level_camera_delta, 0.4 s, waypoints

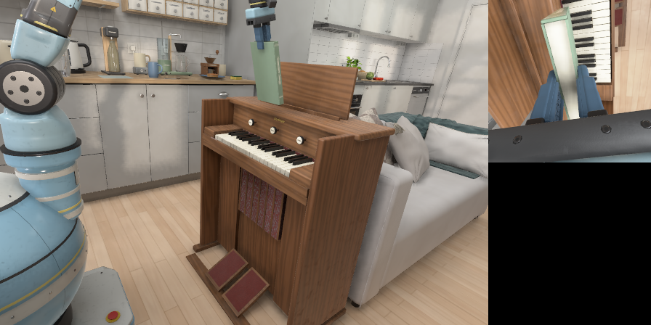R 69 -48 1099, 22 96 16, -78 27 -56, 21. Camera 1106, 2 35 94, 100 -7 0

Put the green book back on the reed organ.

R607490592500500501479
